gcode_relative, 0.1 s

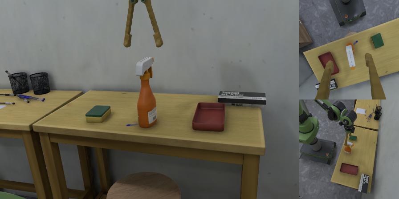R 631 -200 1035, -1 -1 -100, 18 98 -1, 96. Camera -187 -456 1151, 90 27 -33, 27 -96 -7

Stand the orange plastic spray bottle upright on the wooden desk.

G4 P0
